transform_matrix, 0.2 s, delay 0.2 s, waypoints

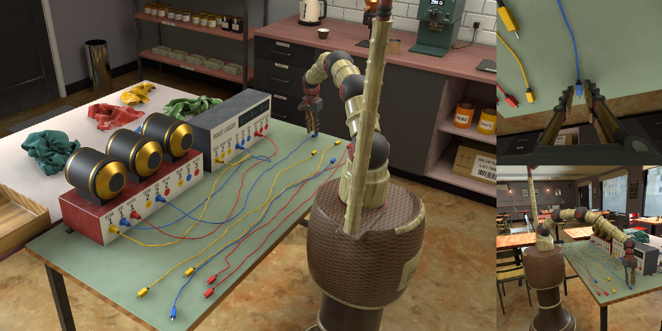R 580 -590 46, -3 -17 -98, 99 -13 -1, 23. Base. Camera -507 1333 1135, 53 -68 -51, -78 -62 1
matrix: 0.129 0.991 -0.032 0.580 0.976 -0.132 -0.172 -0.590 -0.175 -0.010 -0.985 0.046; gripper: 0.023
base: 0.000 0.000 0.000

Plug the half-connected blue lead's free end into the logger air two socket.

matrix: 0.128 0.991 -0.033 0.580 0.976 -0.132 -0.171 -0.588 -0.174 -0.010 -0.985 0.046
